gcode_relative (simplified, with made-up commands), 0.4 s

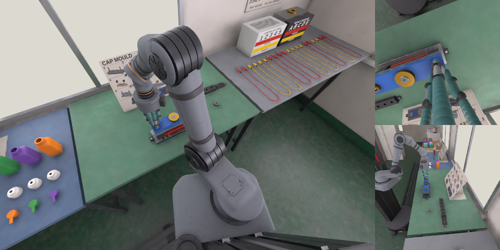R 440 260 132, 0 0 -100, -71 70 0, 33. Base. Head -8 57. Camera 10 159 742, 54 -7 -84, -13 -99 0

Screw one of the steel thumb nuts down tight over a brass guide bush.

G91 G1 X0.0 Y0.0 Z0.0 A-0.2 B-0.2 C2.3 S43.4
